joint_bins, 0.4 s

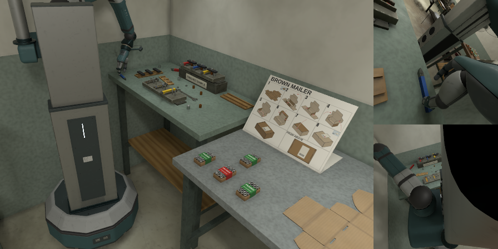R joints 51 68 87 65 169, 303 -312 889, 6 11 -99, -75 67 3, 32, tips 16 14 124, 15 79 125, 6 43 74. Torso joints 820. Base. Camera -1481 73 1536, 78 -38 -50, -41 -91 4

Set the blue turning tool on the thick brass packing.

128 140 119 125 131 58 128 130 128 128 124 128 128 128 128 128 128 128 128
